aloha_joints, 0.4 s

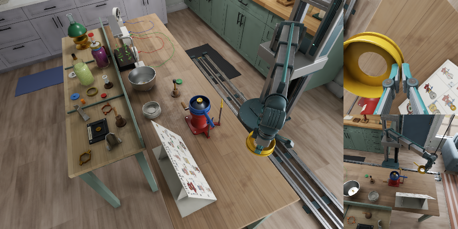R joints -43 99 223 223 0 -99 -87, 708 608 230, 0 1 -100, 77 64 0, 4. Torso joints 629. Camera 1167 917 1071, -16 -62 -77, -93 36 -9
[-0.745, 1.724, 0.223, 0.223, 0.007, -1.720, -1.514, 0.04, 0.629]

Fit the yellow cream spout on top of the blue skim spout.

[-0.630, 1.763, 0.205, 0.205, -0.001, -1.763, -1.321, 0.00, 0.629]
